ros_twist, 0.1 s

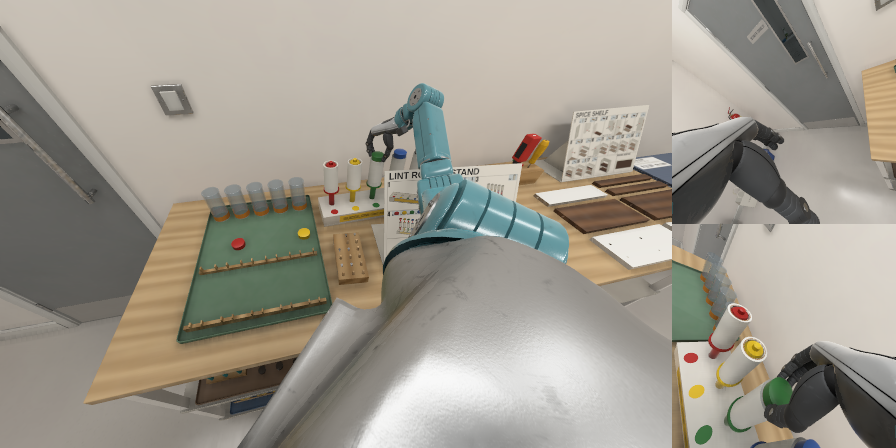R 325 -737 234, 3 -3 -100, 97 -24 4, 34, tips 15 23 124, 21 72 125, 4 72 125. L 457 337 528, 0 0 -100, -100 0 0, 96, tips 15 12 123, 21 -106 124, 4 -106 125. Base. Head -58 46. Camera 77 -65 617, 37 -59 -72, -85 -53 0

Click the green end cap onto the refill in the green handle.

right_twist: {linear: {x: -0.003, y: 0.003, z: 0.043}, angular: {x: 0.00, y: 0.00, z: 0.00}}
right_gripper: {position: 0.019}
right_thumb: {thumb_x: 0.000, thumb_y: 0.000, thumb_z: 0.000}
right_index: {index_x: 0.000, index_y: 0.000, index_z: 0.000}
right_middle: {middle_x: 0.000, middle_y: 0.000, middle_z: 0.000}
left_twist: {linear: {x: 0.000, y: 0.000, z: 0.000}, angular: {x: 0.00, y: 0.00, z: 0.00}}
left_gripper: {position: 0.096}
left_thumb: {thumb_x: 0.000, thumb_y: 0.000, thumb_z: 0.000}
left_index: {index_x: 0.000, index_y: 0.000, index_z: 0.000}
left_middle: {middle_x: 0.000, middle_y: 0.000, middle_z: 0.000}
cmd_vel: {linear: {x: 0.000, y: 0.000}, angular: {z: 0.00}}
head: {pan: 0.00, tilt: 0.00}
